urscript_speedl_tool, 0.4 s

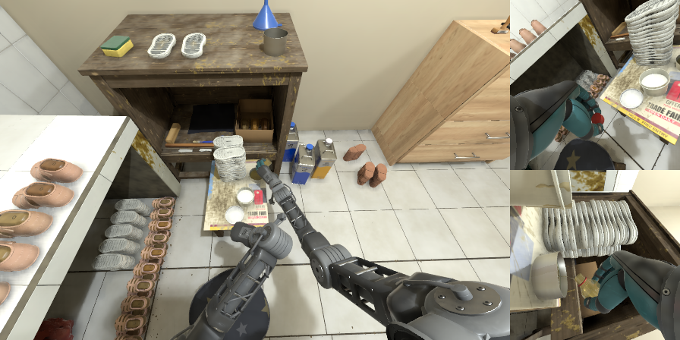R 50 807 534, 7 46 88, -80 -51 33, 32, tips 17 23 125, 20 71 126, 4 70 125, -12 67 121. L -37 696 148, 1 100 -1, 92 -1 -39, 15, tips 16 -32 124, 24 -64 125, 7 -61 124, -10 -43 56. Base. Camera 1177, 0 85 53, 100 0 0

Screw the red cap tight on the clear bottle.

speedl(in_tool([0.000, 0.016, -0.006, -0.10, -0.19, -0.35]), a=5) # right
rq_move(209) # right
set_thumb([0.000, 0.000, 0.000]) # right
set_index([0.000, 0.000, 0.000]) # right
set_middle([0.000, 0.000, 0.000]) # right
set_ring([0.000, 0.000, 0.000]) # right
speedl(in_tool([0.000, 0.000, 0.000, 0.00, 0.00, 0.00]), a=5) # left
rq_move(255) # left
set_thumb([0.000, 0.000, 0.000]) # left
set_index([0.000, 0.000, 0.000]) # left
set_middle([0.000, 0.000, 0.000]) # left
set_ring([0.000, 0.000, 0.000]) # left
set_base([0.000, 0.000, 0.000])
